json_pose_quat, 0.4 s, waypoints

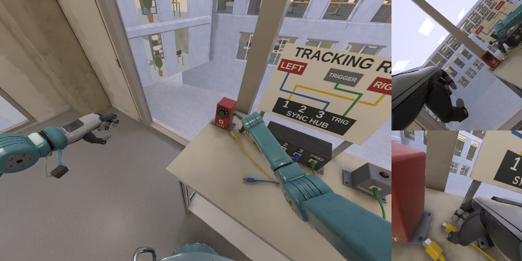R 655 -262 30, 31 20 -93, 54 -84 0, 29, tips 15 25 124, 24 69 125, 6 69 125. L 467 291 218, 52 -24 -82, -66 50 -56, 16, tips 17 -25 107, 17 -68 108, 6 -43 74. Base. Head 0 46. Camera 130 0 570, 70 0 -72, 0 -100 0
{"right": {"position": [0.655, -0.262, 0.030], "rotation": [0.053, -0.942, -0.277, -0.183], "gripper": 0.029, "thumb": [0.015, 0.025, 0.124], "index": [0.024, 0.069, 0.125], "middle": [0.006, 0.069, 0.125]}, "left": {"position": [0.467, 0.291, 0.218], "rotation": [0.184, -0.442, 0.845, -0.237], "gripper": 0.016, "thumb": [0.017, -0.025, 0.107], "index": [0.017, -0.068, 0.108], "middle": [0.006, -0.043, 0.074]}, "base": [0.000, 0.000, 0.000], "head": [0.001, 0.802]}

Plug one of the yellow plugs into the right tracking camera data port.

{"right": {"position": [0.656, -0.262, 0.018], "gripper": 0.028, "index": [0.024, 0.068, 0.125]}, "left": {"index": [0.017, -0.068, 0.107], "middle": [0.006, -0.044, 0.074]}}
